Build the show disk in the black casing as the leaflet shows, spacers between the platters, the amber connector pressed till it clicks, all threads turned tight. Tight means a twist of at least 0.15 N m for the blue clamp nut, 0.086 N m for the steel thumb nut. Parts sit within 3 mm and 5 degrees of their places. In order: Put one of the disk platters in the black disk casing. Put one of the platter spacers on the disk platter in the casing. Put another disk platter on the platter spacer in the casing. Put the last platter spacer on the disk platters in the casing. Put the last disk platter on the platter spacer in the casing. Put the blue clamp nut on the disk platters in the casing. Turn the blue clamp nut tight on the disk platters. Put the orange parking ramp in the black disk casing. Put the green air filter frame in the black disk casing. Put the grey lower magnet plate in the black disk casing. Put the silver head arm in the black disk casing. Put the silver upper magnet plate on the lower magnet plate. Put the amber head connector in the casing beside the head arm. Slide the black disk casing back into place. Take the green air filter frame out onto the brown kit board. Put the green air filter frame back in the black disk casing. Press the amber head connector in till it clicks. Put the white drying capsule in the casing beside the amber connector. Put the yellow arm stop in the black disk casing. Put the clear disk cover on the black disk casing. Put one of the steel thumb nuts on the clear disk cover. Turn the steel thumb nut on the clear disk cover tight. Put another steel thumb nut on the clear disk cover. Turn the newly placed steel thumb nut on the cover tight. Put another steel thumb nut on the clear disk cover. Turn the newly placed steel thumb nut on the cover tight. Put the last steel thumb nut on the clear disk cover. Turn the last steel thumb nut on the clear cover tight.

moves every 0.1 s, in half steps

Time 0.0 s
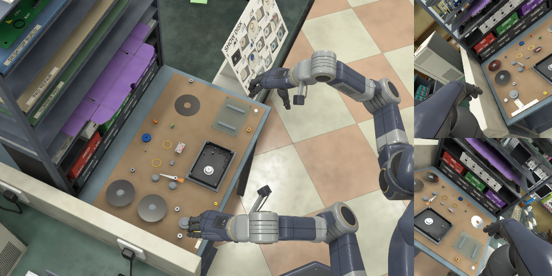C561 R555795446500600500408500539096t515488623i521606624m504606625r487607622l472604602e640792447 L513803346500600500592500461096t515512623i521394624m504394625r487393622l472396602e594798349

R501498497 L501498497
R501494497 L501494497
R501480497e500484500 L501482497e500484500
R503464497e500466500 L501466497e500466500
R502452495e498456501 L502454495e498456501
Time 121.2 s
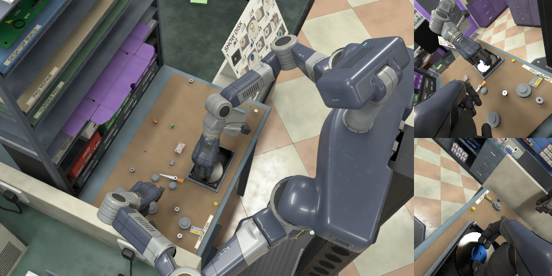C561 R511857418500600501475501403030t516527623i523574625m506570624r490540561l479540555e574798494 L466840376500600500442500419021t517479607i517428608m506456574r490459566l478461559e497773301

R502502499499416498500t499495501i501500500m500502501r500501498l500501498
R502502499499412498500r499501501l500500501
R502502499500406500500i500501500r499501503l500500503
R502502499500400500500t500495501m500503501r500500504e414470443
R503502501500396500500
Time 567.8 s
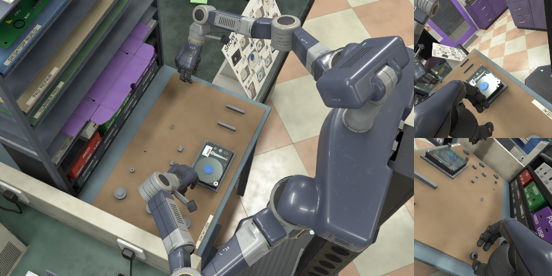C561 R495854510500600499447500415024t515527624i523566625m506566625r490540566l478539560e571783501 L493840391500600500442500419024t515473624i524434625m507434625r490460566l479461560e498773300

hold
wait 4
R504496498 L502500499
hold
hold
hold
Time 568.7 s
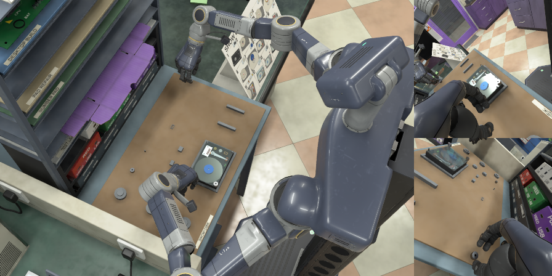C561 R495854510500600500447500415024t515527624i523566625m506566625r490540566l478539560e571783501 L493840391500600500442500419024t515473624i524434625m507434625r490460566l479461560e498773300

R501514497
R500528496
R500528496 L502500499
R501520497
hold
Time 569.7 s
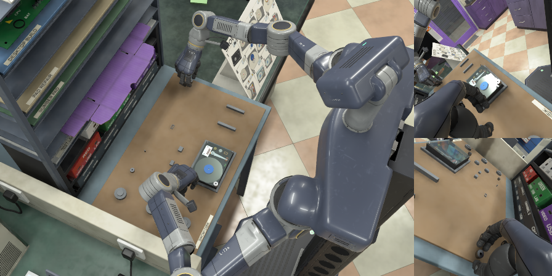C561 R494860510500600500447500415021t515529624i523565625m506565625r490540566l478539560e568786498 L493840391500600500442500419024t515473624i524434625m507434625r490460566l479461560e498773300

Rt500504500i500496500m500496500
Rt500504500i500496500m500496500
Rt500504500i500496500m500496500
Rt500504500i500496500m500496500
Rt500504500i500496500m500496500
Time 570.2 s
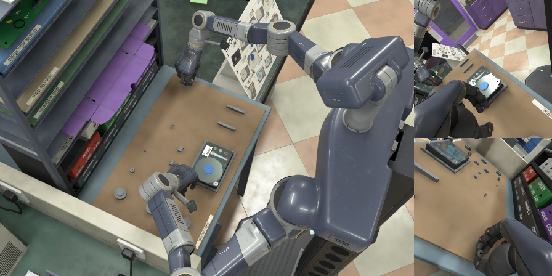C561 R494860510500600500447500415010t515534624i523559625m506558625r490540566l478539560e568786498 L493840391500600500442500419024t515473624i524434625m507434625r490460566l479461560e498773300

Rt500499500m500496500
Ri500501500m500495500
Rt500504499i500498499m500500499r500500499
Rt500509498i500497499m500500499r500500497l501501498
Rt500508498i500497499l501500497
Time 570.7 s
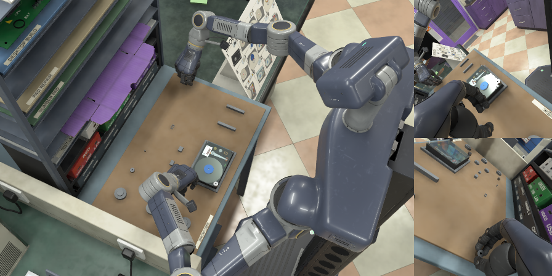C561 R494860510500600500447500415007t515535624i524558625m506557625r490540565l479539559e568786498 L493840391500600500442500419024t515473624i524434625m507434625r490460566l479461560e498773300

Rt500505499r500500497
Rt500503499m500498499r500500497l500500498
Rl500501498
Rr500501498
hold
hold
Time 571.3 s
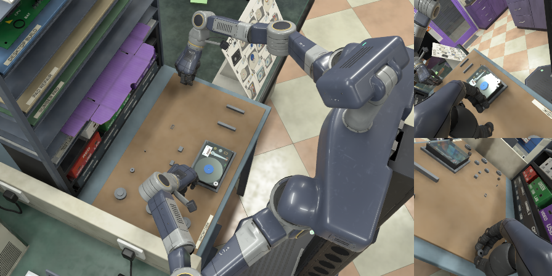C561 R494860510500600500447500415007t515535624i524557625m506557625r490541561l479540555e568786498 L493840391500600500442500419024t515473624i524434625m507434625r490460566l479461560e498773300

R502492499
R502482499t501504499l500500499e501486506
R504468498
R504456494500496500500t501505499r500500499
R509450476500482500500
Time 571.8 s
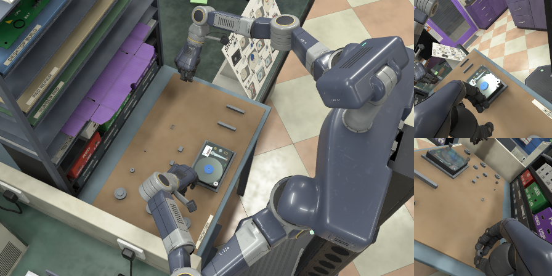C561 R495853509500600500450500413007t516535624i524558625m506557625r490541560l479540554e570783501 L493840391500600500442500419024t515473624i524434625m507434625r490460566l479461560e498773300

R514450454500466500500
R519468432500448500500i499497499
R522486415500434500500m500498499e473490490
R523496406500428500500r499501499e466492485
R523498408500428500500l500501499e463498482
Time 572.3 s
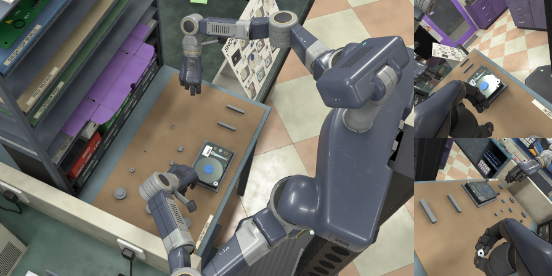C561 R500847489500600500504500400007t516535624i524558625m506557625r490541560l478540554e568779501 L493840391500600500442500419024t515473624i524434625m507434625r490460566l479461560e498773300

R523500408500430500500e462498480
R524498409499430498500e462496476
R524498409499428498500e458496471
R524500409500428500500e454496468
R523498408500430500500e453496465
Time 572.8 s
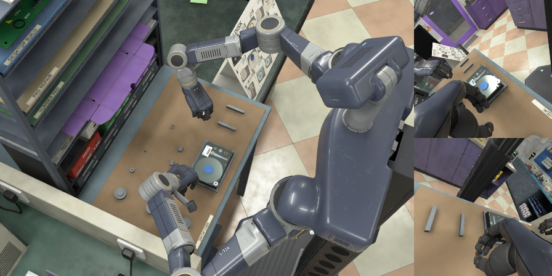C561 R505847466500600500562500421007t516535624i524558625m506557625r490542559l478541553e558778495 L493840391500600500442500419024t515473624i524434625m507434625r490460566l479461560e498773300

R524498409500430500500e451494461
R524500414499434498500e451494456
R521500422499440498500
R515506442500456500500
R511512466500474500500
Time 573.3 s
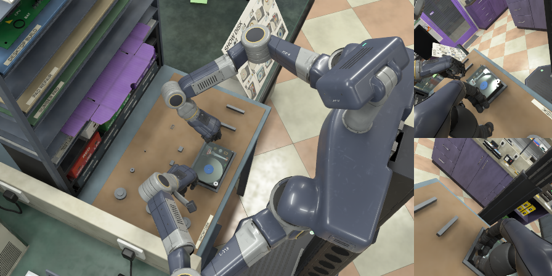C561 R510848444500600500595500468007t516535624i524558625m506557625r490542559l478541553e547777484 L493840391500600500442500419024t515473624i524434625m507434625r490460566l479461560e498773300

R507510486498488501500
hold
hold
R503498501
hold
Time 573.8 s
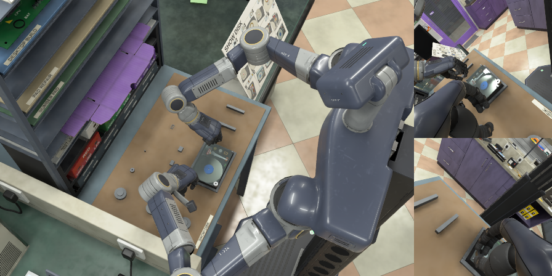C561 R511849443500600500596500473007t516535624i524558625m506557625r490542559l478541553e546778483 L493840391500600500442500419024t515473624i524434625m507434625r490460566l479461560e498773300

R500502500504500498500
R498508501505500497500
R498506501
hold
R503502501
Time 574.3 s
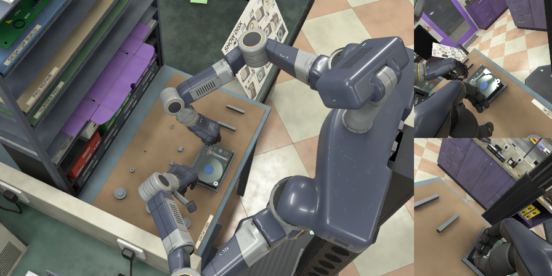C561 R510850443501600502596500473007t516535624i524558625m506557625r490542559l478541553e545778481 L493840391500600500442500419024t515473624i524434625m507434625r490460566l479461560e498773300

R504504500
R504506500
R503506501
R503506501
R502506499t499505498i499496499m500499500
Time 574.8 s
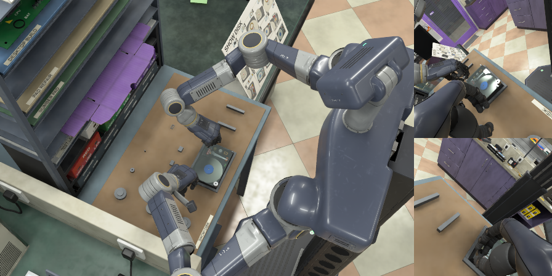C561 R510852443501600502596500473007t516536624i524558625m506557624r490542559l478541553e545779481 L493840391500600500442500419024t515473624i524434625m507434625r490460566l479461560e498773300

hold
R501504502
hold
hold
R502498499
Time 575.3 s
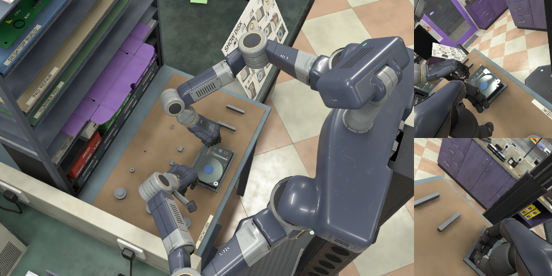C561 R510852443501600502596500473006t515536624i524558625m506557625r490542559l478541553e545779481 L493840391500600500442500419024t515473624i524434625m507434625r490460566l479461560e498773300

R502492499
R503490501
R503488501
hold
Rt501504499m500497499
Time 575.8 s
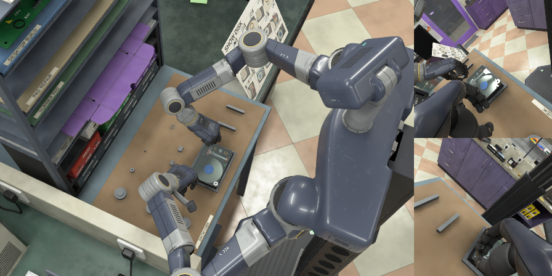C561 R510850443501600502596500473007t515536624i524557625m506558625r490542559l478541553e545779481 L493840391500600500442500419024t515473624i524434625m507434625r490460566l479461560e498773300

hold
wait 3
R503500501
hold
hold
hold
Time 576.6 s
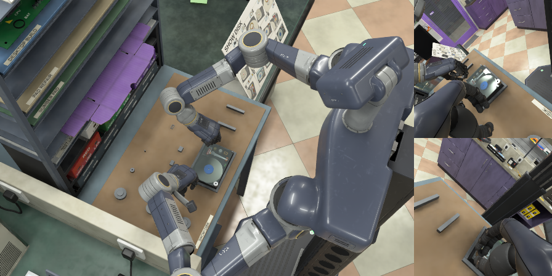C561 R510850443501600502596500473007t515535624i524557625m506557625r490542559l478541553e545779481 L493840391500600500442500419024t515473624i524434625m507434625r490460566l479461560e498773300

R500500500503500488500
R497502499503500479500
R498504496502500481500
R499506498501500488500
hold
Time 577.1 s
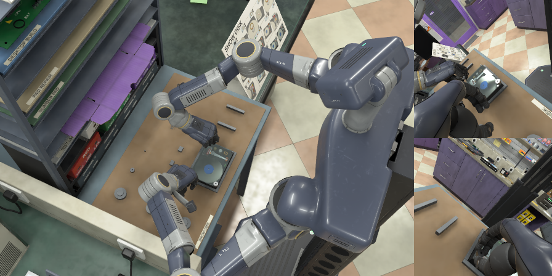C561 R510852443515599504595487473007t515535624i524557625m506557625r490542559l478541553e541780473 L492840391500600500442500419024t515473624i524434625m507434625r490460566l479461560e498773300

hold
R504502500
R503504501e496496495
R503506501
R503508501
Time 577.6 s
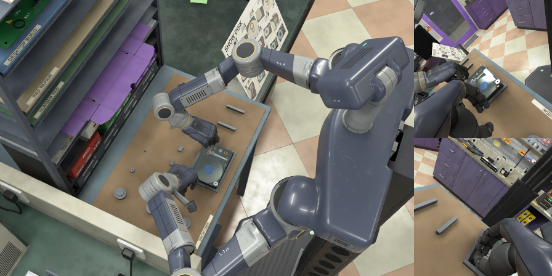C561 R510852443515599504595487473006t515536624i524557625m506557625r490542559l478541553e540780473 L493840391500600500442500419024t515473624i524434625m507434625r490460566l479461560e498773300

R503510501
R503510501
hold
hold
hold
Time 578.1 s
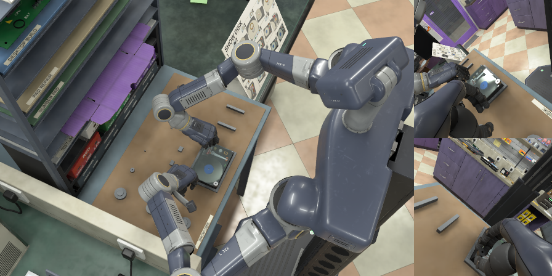C561 R510854443515599504595487473007t515535624i524557625m506556625r490542559l478541553e540781472 L492840391500600500442500419024t515473624i524434625m507434625r490460566l479461560e498773300

hold
hold
Re492492493
Re490486493
hold
R503500501500500500500
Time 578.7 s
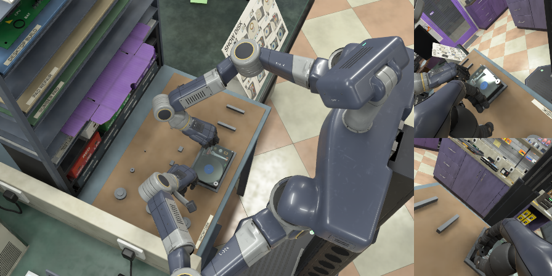C561 R510854443515599504595487473007t515535624i524557625m506556625r490542559l478541553e539779472 L493840391500600500442500419024t515473624i524434625m507434625r490460566l479461560e498773300

hold
hold
R503498501503512501500t501507499i499496499
R502498499504526500500t502510498i499494498m500497499r500501499l501500499
R504500498505546502500t502511497r500501498
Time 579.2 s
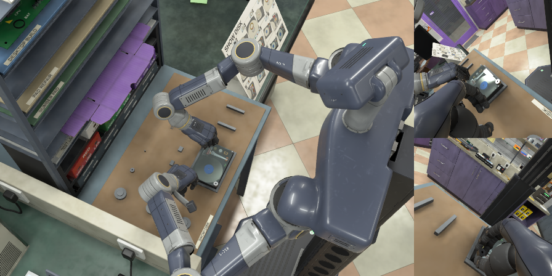C561 R510854442515599504592487464006t516535624i524557625m506556625r490542559l478541553e540779473 L493840391500600500442500419024t515473624i524434625m507434625r490460566l479461560e498773300

R504500498509566505500m500496498l500500498e531508547
R505500497513582505500t500510497r500501498
R503500497513594505500m500497499l500501499e561508571
R502500495513598505500m500498500
R501500493513598505500e574504565
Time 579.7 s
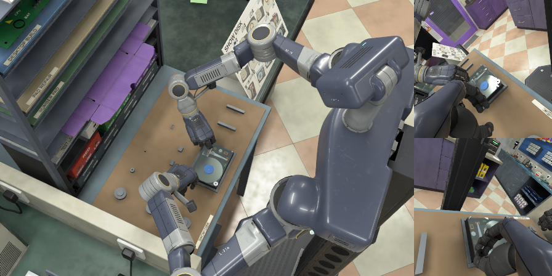C561 R510854442514599505539499408006t516534625i524556625m506555624r490543557l478542551e555781491 L493840391500600500442500419024t515473624i524434625m507434625r490460566l479461560e498773300

R499502494512596503500
R497502495512594503500t500512496m500501500r500500499e566490547
R497500495513588505500
R497500495513580505500
R495500494511574504500i499498499m500500501
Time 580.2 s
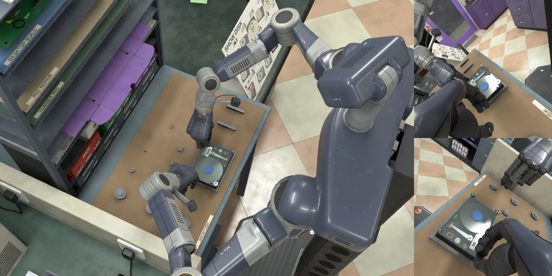C561 R509854442515599505456511411007t515533625i523554624m506555624r490543556l478542551e572777503 L493840391500600500442500419024t515473624i524434625m507434625r490460566l479461560e498773300

R494502496511568504500e504454514
R496500495509562505500
R497502495510558502500e501494502
R496502495510556502500
R496500495511556504500t503515495i500501500m500499499
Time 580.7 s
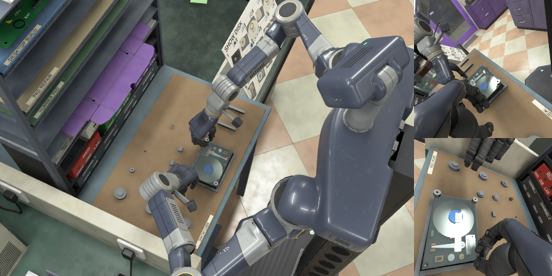C561 R509854441516599503414515452007t514532625i522552623m506556625r490543556l478542551e574772506 L493840391500600500442500419024t515473624i524434625m507434625r490460566l479461560e498773300

R495500498511560504500
R493502499512568503500
R492500502515580504500i501502501m500497498
R493500503516588506500i501503502
R494500505518588505500t499513496m500496498e452556449
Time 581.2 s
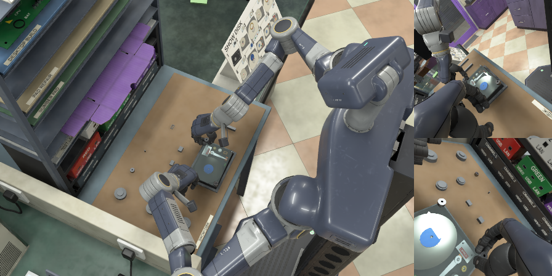C561 R508854441515599503402515511005t517535624i523552623m506557625r490543556l478542551e571787499 L493840391500600500442500419024t515473624i524434625m507434625r490460566l479461560e498773300

R494500505517586503500e442544441
R496502506516582501500e440528442
R498500505514572502500t499511497i500499500
R498500505512544501500
Re484502485
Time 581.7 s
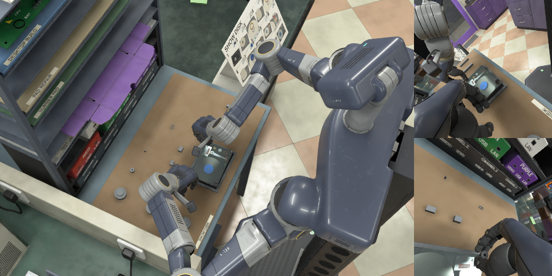C561 R508854442515599503436508576005t514535624i523553624m506558625r490543556l478542551e560796486 L493840391500600500442500419024t515473624i524434625m507434625r490460566l479461560e498773300

hold
R500502504503500501500t503511497
hold
hold
hold
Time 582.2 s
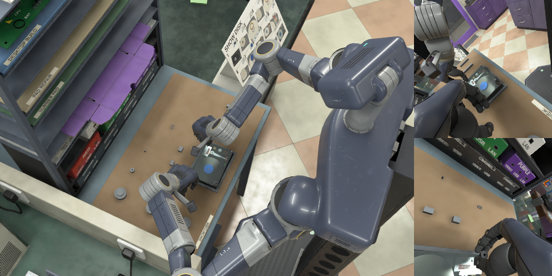C561 R508854442514599503436507577005t515535624i523552624m506558625r490543556l478542551e559795486 L493840391500600500442500419024t515473624i524434625m507434625r490460566l479461560e498773300

Re513526490
Re528554480
Re534562473
Re536560468
Re536556464
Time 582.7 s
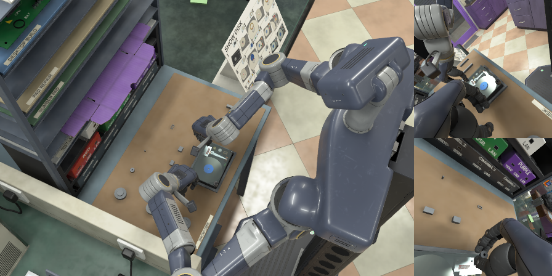C561 R508854442514599503436507577005t515535624i523552624m506558625r490543556l478542551e566808481 L493840391500600500442500419024t515473624i524434625m507434625r490460566l479461560e498773300

Re534552460
Re533550456
R500502504e524538462
Re510518480
hold
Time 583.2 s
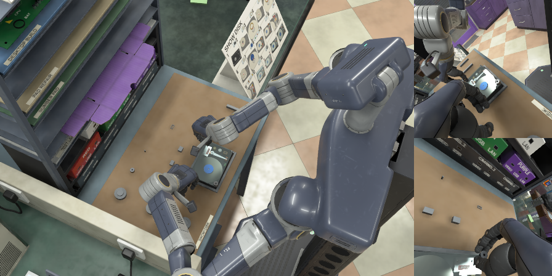C561 R508854442514599503437507577005t516535624i523552624m506558625r490543556l478542551e574818472 L493840391500600500442500419024t515473624i524434625m507434625r490460566l479461560e498773300

hold
L494500487
L485498472
L479498459
L475500456
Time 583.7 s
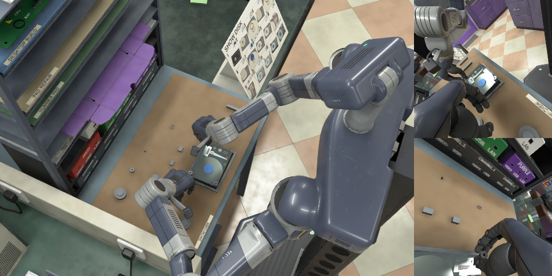C561 R508854442514599503437507577005t516535624i523552624m506557625r490543556l478542551e574818472 L490840386500600500442500419024t515473624i524434625m507434625r490460566l479461560e501774297

L478500462e512494483
L486498474
L494498487
hold
hold
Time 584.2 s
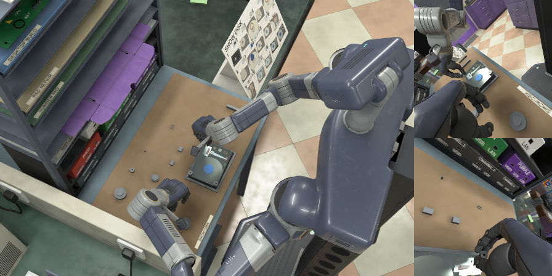C561 R508854442514599503437507577005t516535624i523552624m506557625r490543556l478542551e574818472 L486840379500600500442500419024t515473624i524434625m507434625r490460566l479461560e503773294

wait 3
L501500502
hold
hold
R509498505498496514500t501509497m500496498 L501500502
R514494507494490529500t500503499m500499499
R514494502495480522500t499496501i500501500m500501500
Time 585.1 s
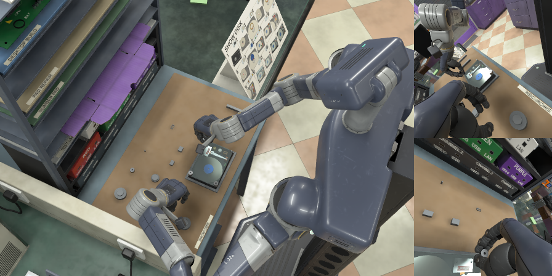C561 R508854442506600501435503576002t517538624i523553624m506558625r490543556l478542551e582821473 L485840379500600500442500419024t515473624i524434625m507434625r490460566l479461560e503773294

R509496500499464507500t499495501i500502500m500502500
R504500500500438500500t499495500i500504500m500503500e538474553
R501500502500416500500t499495500i500505500m500504500
R503500501500404500500t499495500i500509501m500505500r500498503l501498503e540434587
R504500500500400500500i501508501m500504500r500499503l500499503
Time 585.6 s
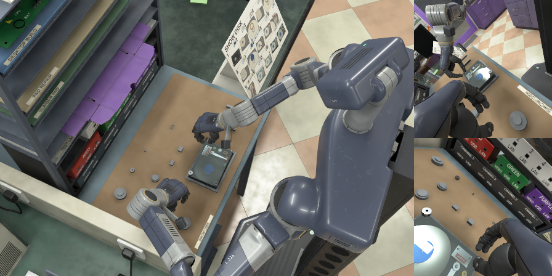C561 R508853442500600500405500530014t516531624i523557624m506562625r490543556l478542551e593812489 L486840379500600500442500419024t515473624i524434625m507434625r490460566l479461560e503773294

R505500502500408500500i501506501r500498507l501498505
R503500503500420500500r500500504l500499503
R501498502499430498500i500502500r500499503
R500498500499434498500i500501500r500500502l500500502
R500498500498436501500r500500502
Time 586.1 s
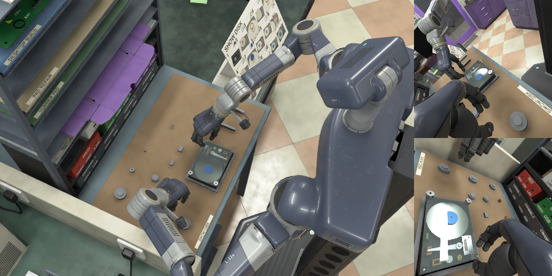C561 R509853442501600501414501449022t515528624i524565625m506565625r490541563l478540557e590788505 L486840379500600500442500419024t515473624i524434625m507434625r490460566l479461560e503773294

R499498503498436501500r500500502
R499498503500432500500r500500502l500500502
R499496498500430500500
R501498497498422501500r500499501
R501498497498412501500l501499501
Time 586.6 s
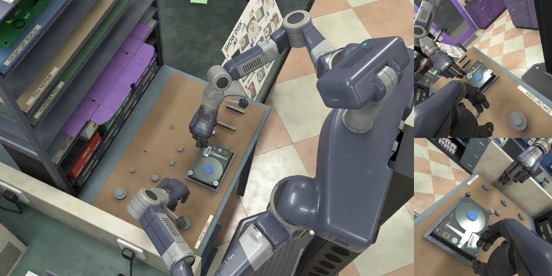C561 R509853443500600501456501410022t515528624i524565625m506565625r490541566l478540559e581784505 L486840379500600500442500419024t515473624i524434625m507434625r490460566l479461560e503773294

R501498497500404500500e421502466
R502500499500398500500
R500500500500394500500e401484447
R502498499500392500500
R502498499500392500500e409476432
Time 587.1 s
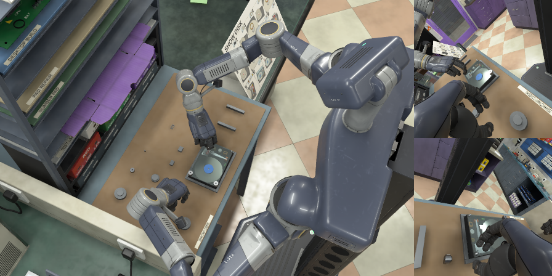C561 R509853443500600500548500412022t515528624i524565625m506565625r490540566l479539560e557782492 L486840379500600500442500419024t515473624i524434625m507434625r490460566l479461560e503773294

R503500501503394501500t500503500i500498500m500498500
R503498501503408501500t500506500i500496500m500495500e437478441
R503500501503426501500i500496500
R501500502501448502500t500505500i500495500m500495500
R503500501500466500500t500505500i500495500m500495500
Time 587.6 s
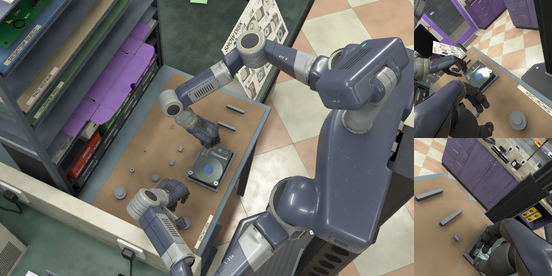C561 R509853442500600500597500477013t515533625i524561625m506561625r490540566l479539560e543777479 L486840379500600500442500419024t515473624i524434625m507434625r490460566l479461560e503773294

R503498503502480499500t500505500i500495500m500495500
R503498503502490499500t500505500i500495500m500495500
R501500502500500500500t500505500i500495500m500495500
R503500501501506502500t500505500i500495500m500495500
R503500501501522502500t500503499i499498499m500498499l500500499e506498508
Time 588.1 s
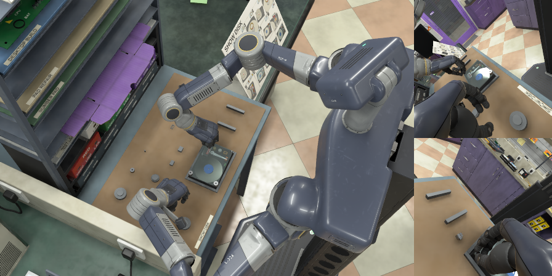C561 R509853442500600500599500488000t515541625i524553626m507552625r490540566l479539560e542777478 L486840379500600500442500419024t515473624i524434625m507434625r490460566l479461560e503773294

R503500501500538500500t500507498i499496499m499496499r500500499l500501498
R503500501500566500500t501512496i498495498m499494497r500500497l501500497
R503500501498592501500i499494498l501500497e552520555
R503498501498604501500t500503499i500499500m500498499r500500497l501500497
R504498500500608500500t500505498i500499499m500497498r500500497e580522564
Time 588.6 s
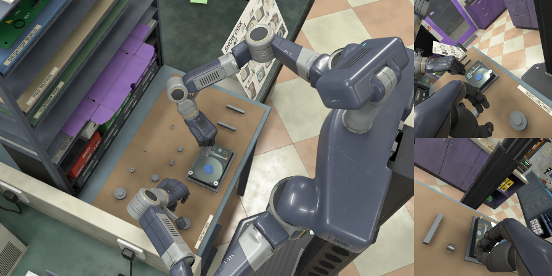C561 R508853443500600500569500428000t515544624i523549624m506551625r490540563l479539556e553781489 L486840379500600500442500419024t515473624i524434625m507434625r490460566l479461560e503773294

R504500498500608500500i500499500l500501498
R504500498498606501500r500501498e593518554
R504500498499602503500
R502500499501598502500m500497499e580504536
R501500497500590500500r500501500
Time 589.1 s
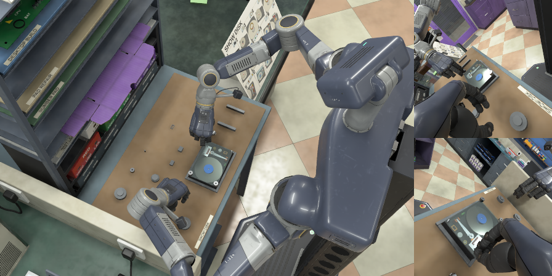C561 R509853443500600501486501401000t515544624i523547624m506551625r490541560l479540554e578784503 L486840379500600500442500419024t515473624i524434625m507434625r490460566l479461560e503773294

R502502499500582500500t501507498m500496499r500501499e546482523
R502502499500574500500m500495498l500501499
R504502498500568500500t501509497i499499499r499501498e529502506
R505502497500566500500t501510496i499497499m499494497l500501498e535536495
R504504498500562500500t501511496r499501498
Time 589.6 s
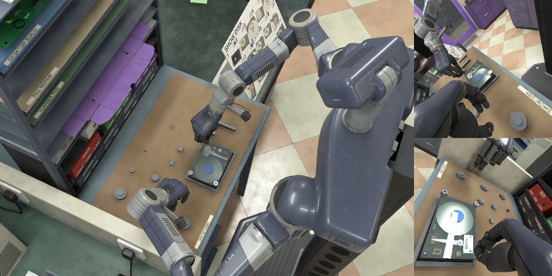C561 R509852442500600500420500440000t515545624i523550625m507551626r490542559l478541553e588784507 L486840379500600500442500419024t515473624i524434625m507434625r490460566l479461560e503773294

R502504499502564499500m499493497r500501498l500500498
R502504499502568499500r500501498
R500504500503576501500i498495498l500500499
R501504502502588499500m499493496
R501504502502596499500t502510496i499496498m499494496r500501499l500501499
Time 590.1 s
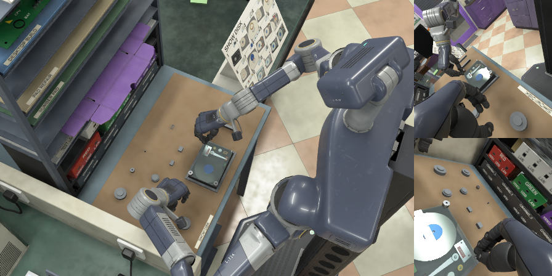C561 R509852442500600499400500505000t514545624i523550625m506551626r490543556l478541551e595807494 L486840379500600500442500419024t515473624i524434625m507434625r490460566l479461560e503773294

R501504502504598498500t502501499i500500499m500498499e461576410
R503504501504596498500r500500501l501500501
R503504501504590498500m500499500r500499503l501499503e440538422
R504504500503562497500i500499500r500498503
Rr500499503l501499502
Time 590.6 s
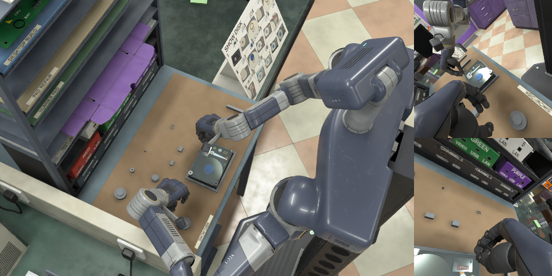C561 R508853442499600499434500575000t515544623i524551625m506552626r490542558l478541553e583821473 L485840379500600500442500419024t515473624i524434625m507434625r490460566l479461560e503773294

R506502504502506499500i500499500
Rt502504498i499498499m500498498l500499501
R505502502i499497499
Rt501501500i499500500m500501500l500500501
Rt500492502i501507501m500508501r500499503l501500502
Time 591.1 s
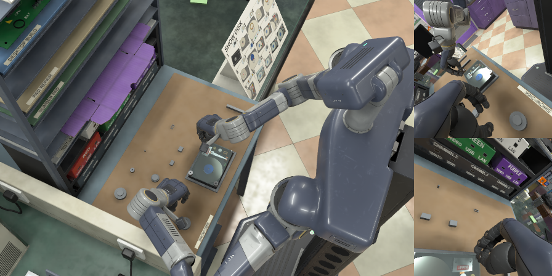C561 R509853442500600500436500577000t515545623i524552625m506551625r490542560l478540555e583821473 L486840379500600500442500419024t515473624i524434625m507434625r490460566l479461560e503773294

Rt500484502i500513501m501513501r500499505l501498503
Rt500482501i501512500m501513500l501498503
Rt500486500i499509499m500509500r500499503l500499502
Rt500494500
Ri499502500m500502500r500500501l500501501
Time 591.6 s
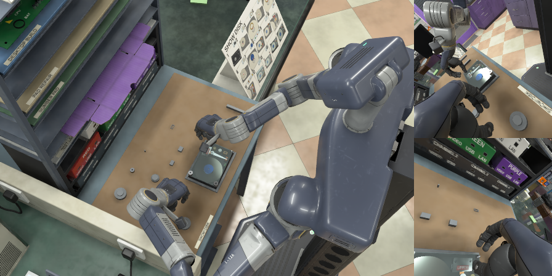C561 R509853443500600500436500577024t515527624i524566625m506566625r490540565l479538558e583821473 L486840379500600500442500419024t515473624i524434625m507434625r490460566l479461560e503773294

hold
R502492499t500501500l500501501 L503498501
R502484499l500500501
R503478501
R503472501
